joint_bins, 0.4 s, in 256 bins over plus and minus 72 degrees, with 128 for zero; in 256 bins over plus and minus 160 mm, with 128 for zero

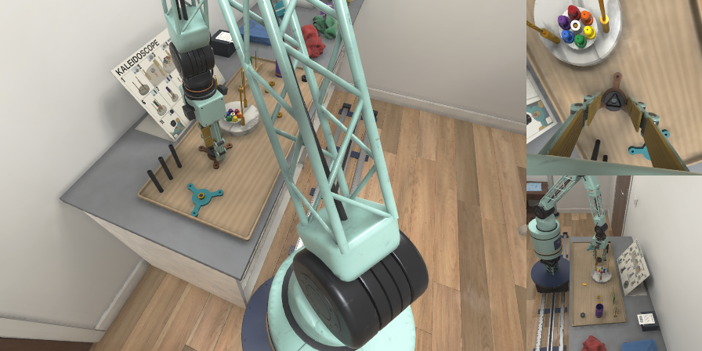R joints 6 37 128 0 15 84, 617 -58 42, 0 0 -100, -100 -1 0, 66. Torso joints 80. Base. Camera 37 166 718, 46 -35 -82, -61 -79 0

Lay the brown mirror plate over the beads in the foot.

128 128 128 128 128 128 58 128 128 128 128
